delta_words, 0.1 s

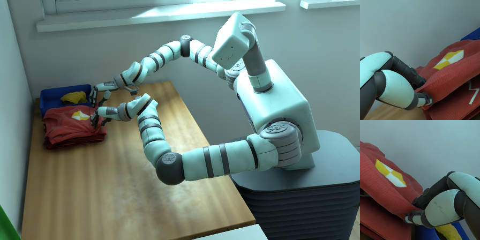R -328 687 1202, -46 86 -20, -84 -50 -20, 2, tips 14 29 106, 18 43 106, 6 44 106. L -294 687 1070, -53 81 25, 85 50 17, 2, tips 10 -29 105, 18 -42 106, 3 -45 107. Base. Camera 1536, 0 53 85, 100 0 0

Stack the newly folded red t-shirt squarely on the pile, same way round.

R right 6 down 6 away 1 tipleft 1 close 2t501531487i497481491m498490495 L right 6 down 6 away 1 tipnear 1 tipleft 1 close 2t507470487i498518491m501511494 B500500500
